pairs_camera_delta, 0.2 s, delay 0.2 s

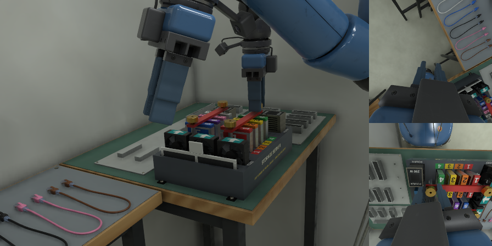R 173 -45 878, 7 95 29, -36 29 -88, 34. L -31 -16 454, -26 95 18, -29 -25 92, 25. Base. Camera 352, -7 -95 -29

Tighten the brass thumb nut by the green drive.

R: position x=+0 y=+0 z=+0 rotation rx=-0.8 ry=-11.0 rz=-3.4 grip=-14 | base forward=+0 left=+0 turn_left=+0.0
